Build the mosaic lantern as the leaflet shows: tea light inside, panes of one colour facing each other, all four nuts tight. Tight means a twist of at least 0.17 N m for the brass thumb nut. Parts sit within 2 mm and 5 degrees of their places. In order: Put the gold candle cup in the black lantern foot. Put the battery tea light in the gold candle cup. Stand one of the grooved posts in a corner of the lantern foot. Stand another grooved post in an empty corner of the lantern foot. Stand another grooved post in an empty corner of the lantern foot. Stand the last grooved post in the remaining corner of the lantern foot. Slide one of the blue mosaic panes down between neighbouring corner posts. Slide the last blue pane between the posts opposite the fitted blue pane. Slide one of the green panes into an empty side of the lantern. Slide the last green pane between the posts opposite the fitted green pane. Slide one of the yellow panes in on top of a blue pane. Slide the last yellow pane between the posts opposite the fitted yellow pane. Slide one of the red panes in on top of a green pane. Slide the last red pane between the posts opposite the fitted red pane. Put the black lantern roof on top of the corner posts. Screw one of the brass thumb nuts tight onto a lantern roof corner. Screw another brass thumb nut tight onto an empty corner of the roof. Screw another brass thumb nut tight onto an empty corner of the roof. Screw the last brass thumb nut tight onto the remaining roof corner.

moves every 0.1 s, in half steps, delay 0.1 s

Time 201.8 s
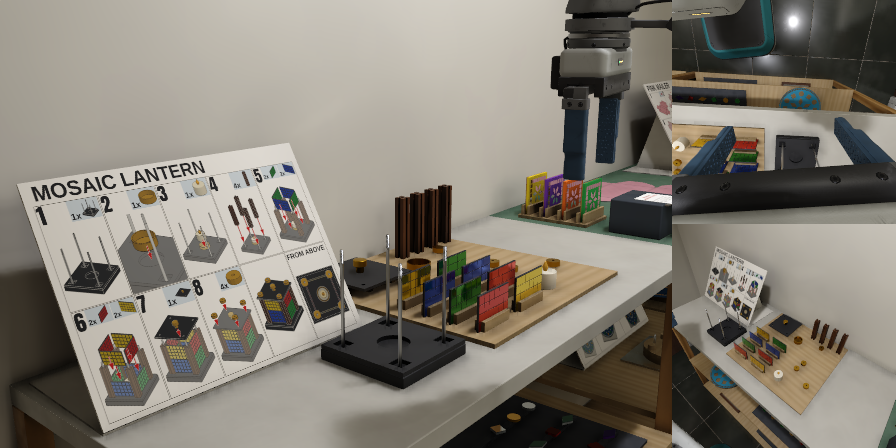C514 R571537454500600500443500418110e653440468

hold
R501500508
R502500524500502500500
R505498551502504501500
R504498578502504504500
R507498605502506504500
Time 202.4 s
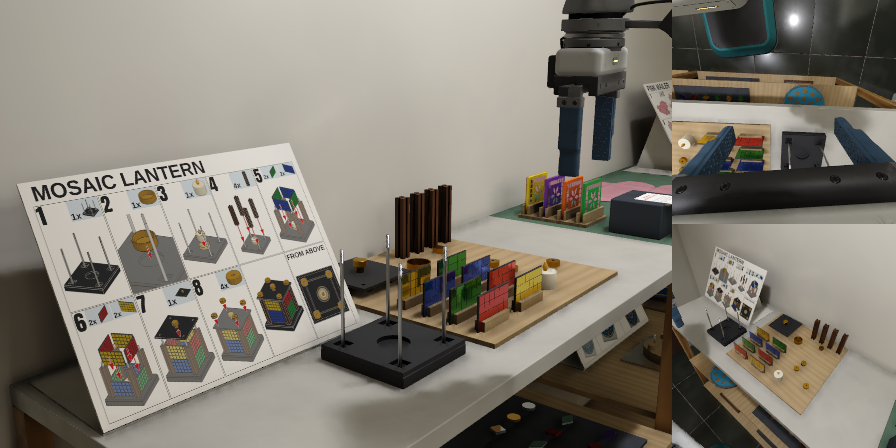C514 R571537463499600500442500419110e656439469

R510498624503506502500
R510498634505508504500
R510498637505508504500
R510498637505508504500
R509498639505508504500
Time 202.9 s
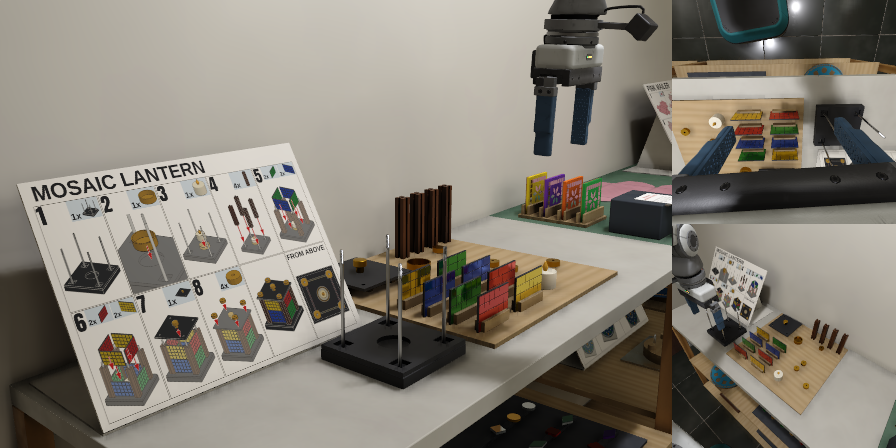C514 R574536497496600502436499423110e657439473

R508500630505508504500
R508500616505506504500
R506498589506504502500
R504500558504504501500
R502500531
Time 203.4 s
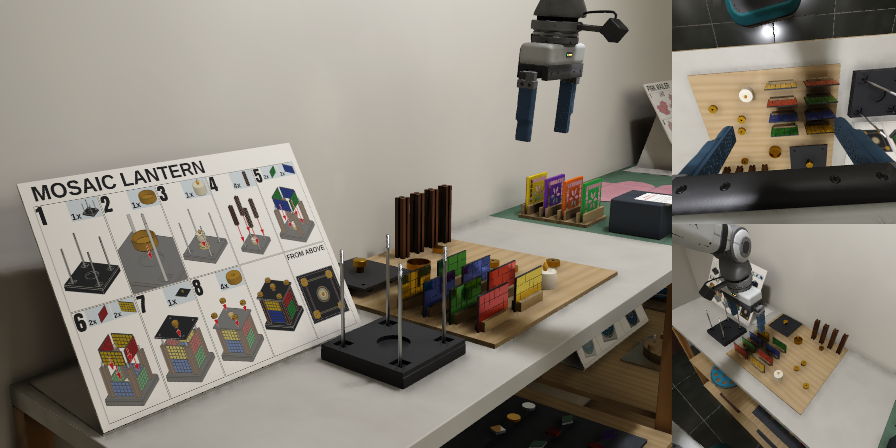C514 R576536523494600505432499426110e653440478

R500500513
hold
hold
R500498500
R499492502
R495488506
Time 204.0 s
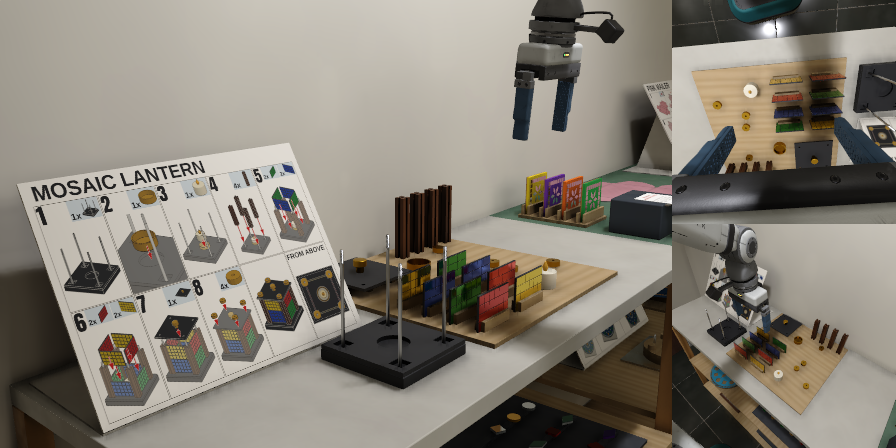C514 R576536525494600506432500426110e652440479

R485496516
R473512533500500500460
R457538551498500499460
R447560565497500498460
R439578572498500496500
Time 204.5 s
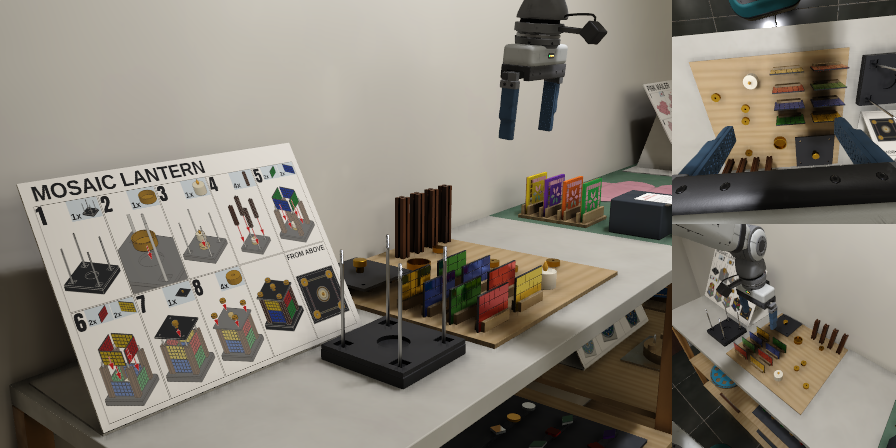C514 R571538531494600505432500426109e646442483

R436586577500500497460
R436588577498500499500
R437588578498500499500
R436590579498500499500
R436590577498500499500
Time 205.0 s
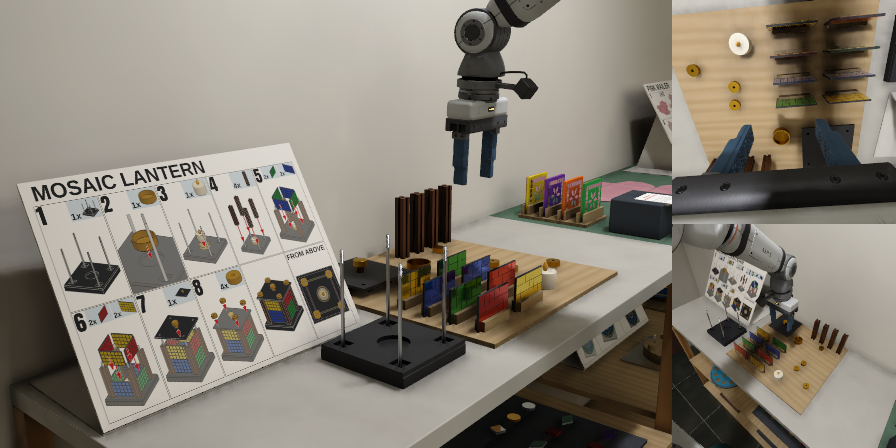C514 R553562553498600502432500426061e617460506

R438590573498500499500
R443588570500500497500
R454580555
R467570541500500500500
R480548523
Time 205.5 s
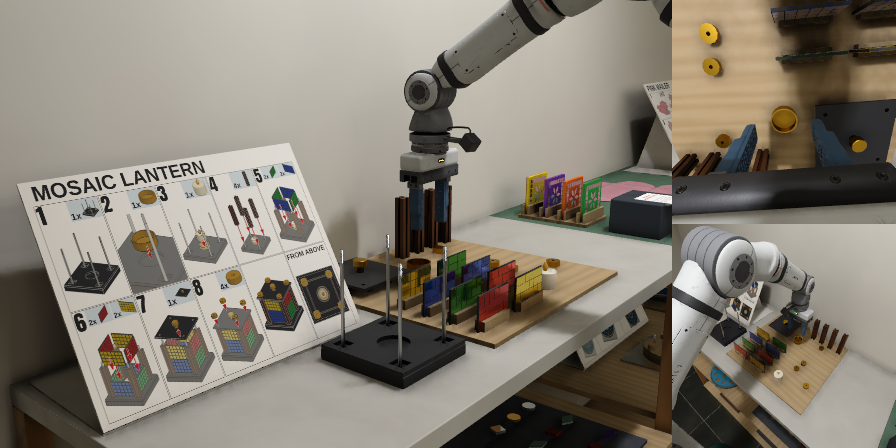C514 R539584570500600500432500426060e602482521

R492530511
R496514502
hold
hold
hold
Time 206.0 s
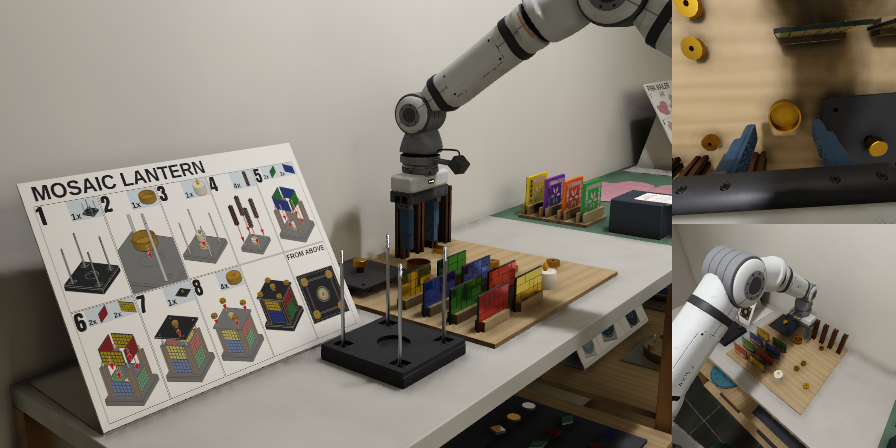C514 R537590572500600500432500426060e600486522

hold
R500506500
R500516500
R500532500
R500540500
R500538500
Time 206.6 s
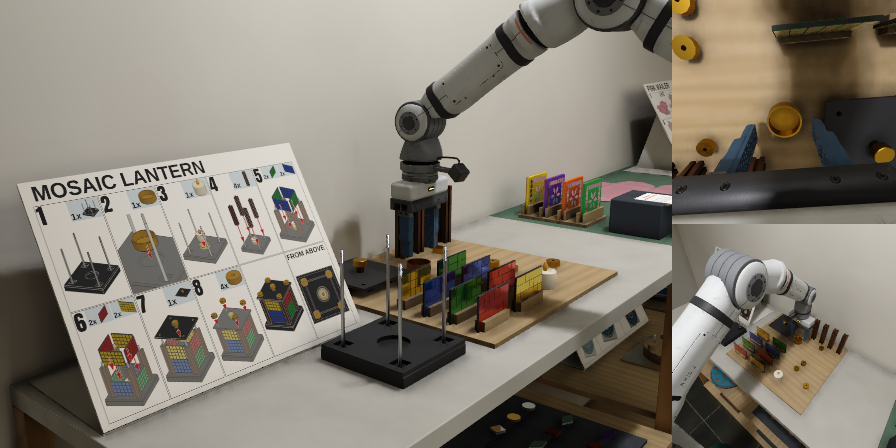C514 R537596572500600500432500426060e598489523

R500528500
R501516498
R500506500
hold
R500500500500500500472
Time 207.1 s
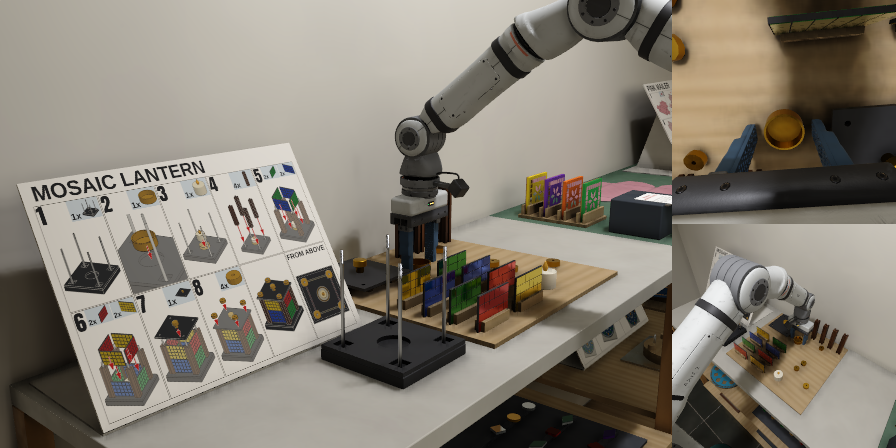C514 R537600572500600500432500426060e598491524

hold
hold
hold
hold
hold
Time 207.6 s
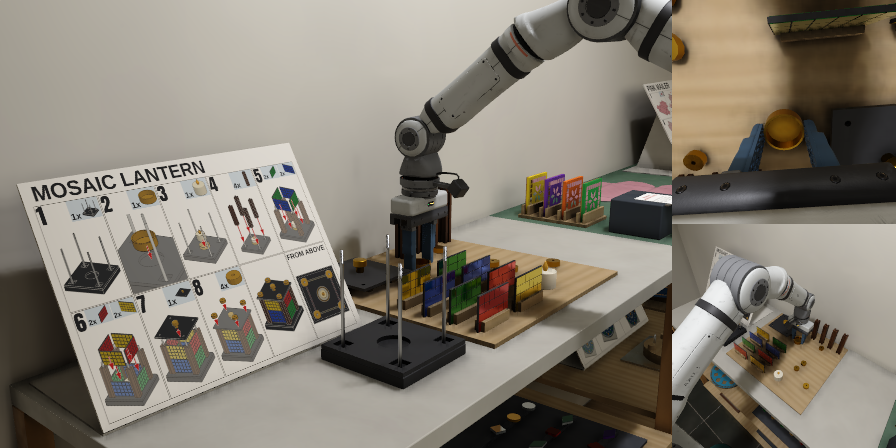C514 R537600572500600500432500426043e597491524

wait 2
R500488497
R499478492
R495462474
R490450453
R484442428
R479438407
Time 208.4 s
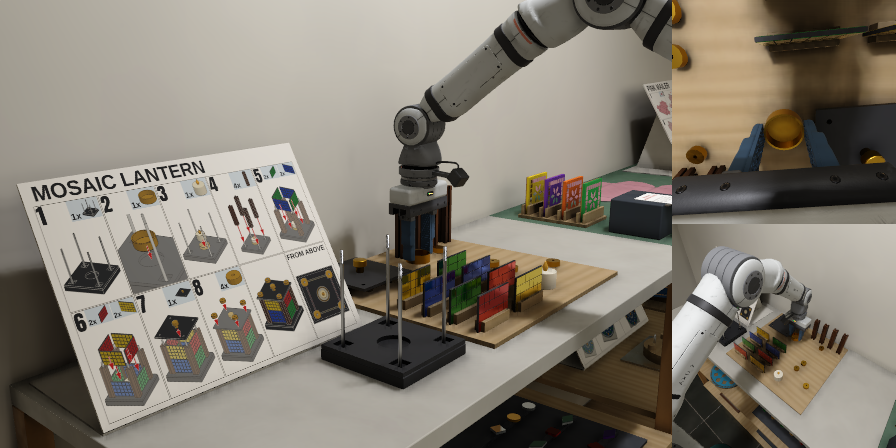C514 R535593567500600501432500426043e599485520

R476440392
R476440385
R474442384
R474442384
R474442384
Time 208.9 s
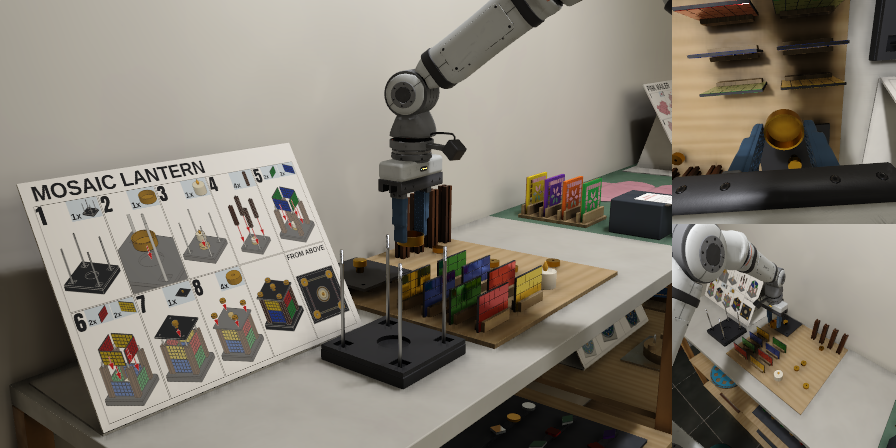C514 R528576537500600501432501426043e601470500

R474442384
R474442384
R474442384
R473442385
R475446386
